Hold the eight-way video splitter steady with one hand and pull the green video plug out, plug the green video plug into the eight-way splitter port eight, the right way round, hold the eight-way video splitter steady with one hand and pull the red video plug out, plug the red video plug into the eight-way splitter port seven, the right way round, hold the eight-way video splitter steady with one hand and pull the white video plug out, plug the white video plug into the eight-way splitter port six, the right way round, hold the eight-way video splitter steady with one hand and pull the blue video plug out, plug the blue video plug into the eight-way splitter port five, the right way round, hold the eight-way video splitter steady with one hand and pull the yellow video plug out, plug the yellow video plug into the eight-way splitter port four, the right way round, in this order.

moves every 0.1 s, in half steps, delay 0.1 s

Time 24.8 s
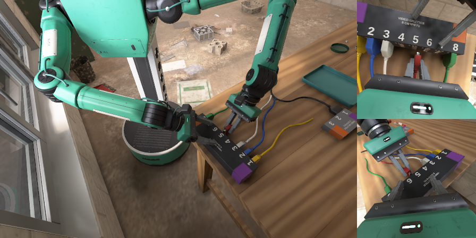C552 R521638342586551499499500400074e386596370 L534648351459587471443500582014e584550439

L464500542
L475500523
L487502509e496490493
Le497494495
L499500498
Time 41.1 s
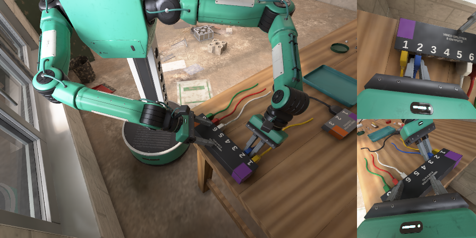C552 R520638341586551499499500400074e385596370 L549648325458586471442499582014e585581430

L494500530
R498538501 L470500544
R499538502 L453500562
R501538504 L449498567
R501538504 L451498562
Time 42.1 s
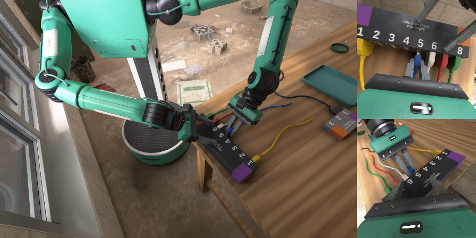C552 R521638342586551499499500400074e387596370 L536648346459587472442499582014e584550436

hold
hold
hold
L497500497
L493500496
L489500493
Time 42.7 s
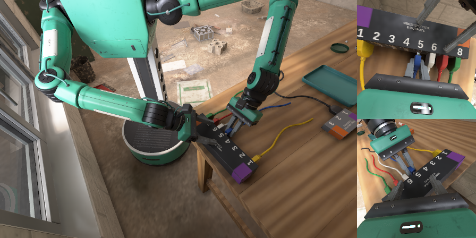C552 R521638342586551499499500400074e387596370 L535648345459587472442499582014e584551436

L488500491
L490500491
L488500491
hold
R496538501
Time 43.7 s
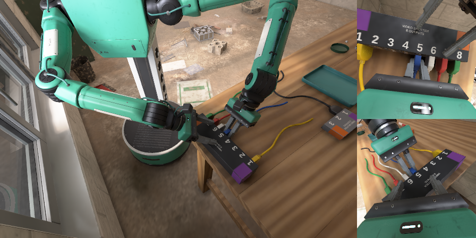C552 R522638342586551499499500400074e387596370 L534648344459587472443499582014e584554434

L483502487
hold
hold
L486500490
R494538498 L491500494
R491538496 L499500498
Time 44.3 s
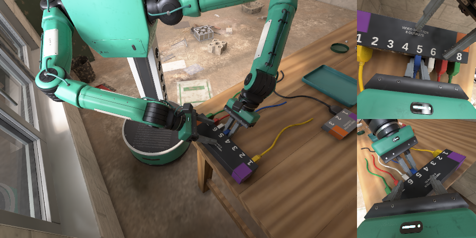C552 R522638342586551499499500400074e386596370 L533648344459587472442499582014e584554434

R489538495 L500500500
hold
R498538501
R499538504
hold
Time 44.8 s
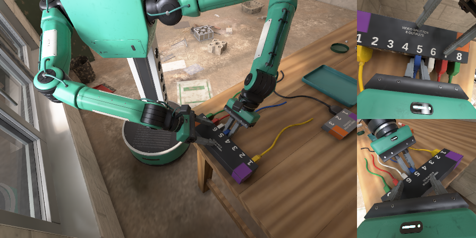C552 R520638341586551499499500400074e386596370 L533648344459587472442499582014e584553435

R498538501
L502500501500500500510
L502500501500500500508
R496538501 L500500500
L499500498
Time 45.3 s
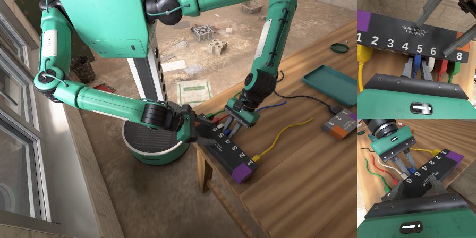C552 R521638341586551499499500400074e386596370 L533648344459587472442499582022e584553435

L501498498
L505488503
R498538501 L512474509
L515466512
L521466508
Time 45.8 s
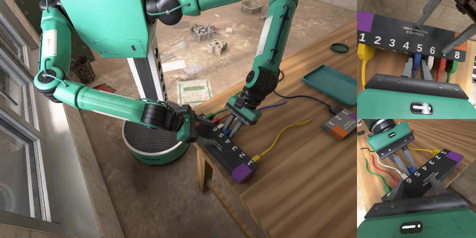C552 R521638341586551499499500400074e386596370 L535645345459587472442499582022e584550436

L529474485
L538486458e505528487
L551494433
L557498418500502500500
L554502419
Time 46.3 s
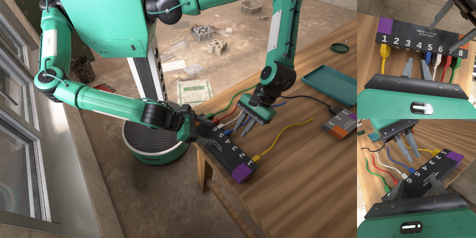C552 R521638341586551499499500400074e386596370 L544639338459587472443499582022e584553436

R496538501 L551506424
L538510444
L518512461
L506506477
L500504492
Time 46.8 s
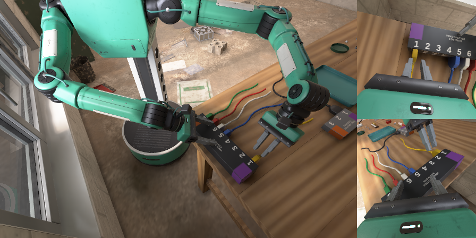C552 R521638341586551499499500400074e386596370 L555640320458586472443499582022e583589428

R498538501
hold
hold
L495508495
R496538501 L488520491
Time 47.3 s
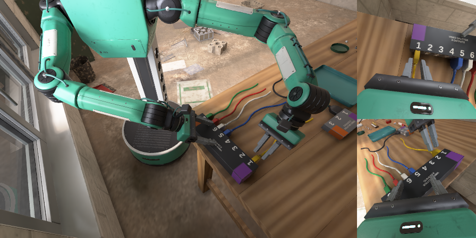C552 R521638341586551499499500400074e386596370 L555641319459587472443500582022e582592427

L486526490
L486528492
L489522493
L493516494
L495508497
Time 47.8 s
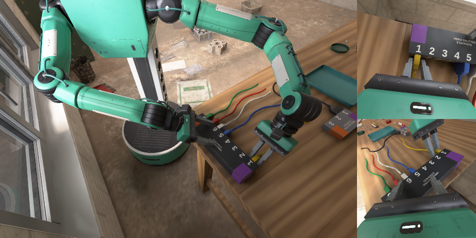C552 R521638341586551499499500400074e386596370 L552647317458586472443500582022e581596425

hold
L500500500
L502500501502500501478
hold
L498502499500500500500
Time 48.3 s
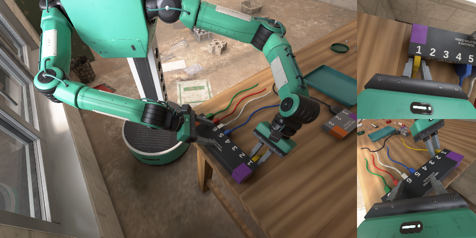C552 R521638341586551499499500400074e386596370 L552648316459587472443499582014e580597424

hold
hold
hold
L507500506
R494538498 L514500510
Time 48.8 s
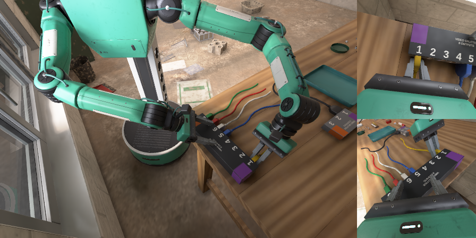C552 R521638341586551499499500400074e386596370 L552648317458586472443499582014e580597424

R494538500 L521500514
L524500519
L518500527
R501538504 L500500533
L472500544
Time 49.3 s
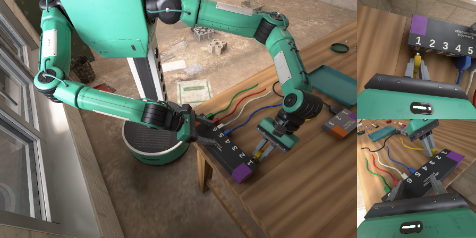C552 R521638342586551499499500400074e386596370 L555648321459586472443499582014e583592428

R498538501 L451498560
R501538504 L443498566e503326503
L447500560e491364496
L466500543
L481500526
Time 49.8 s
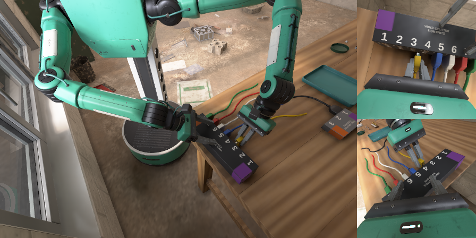C552 R521638342586551499499500400074e386596370 L542648337459587472443500582014e584555432

L491500512
R498538501 L495500503
hold
L499500498
hold
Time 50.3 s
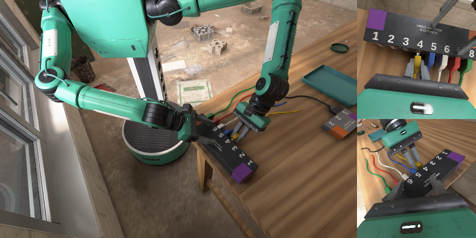C552 R521638342586551499499500400074e387596370 L540648339458587472443499582014e584554432

hold
hold
L497500497
L493500496
L489500493
L489500493
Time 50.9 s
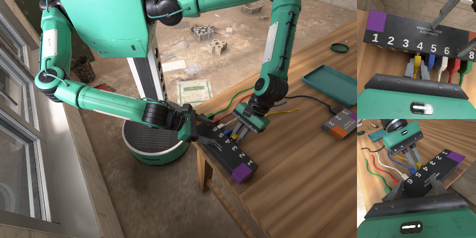C552 R521638342586551499499500400074e387596370 L539648338459587472443499582014e584555432

L490500491
L488500491
L488500491
R496538501
R494538498
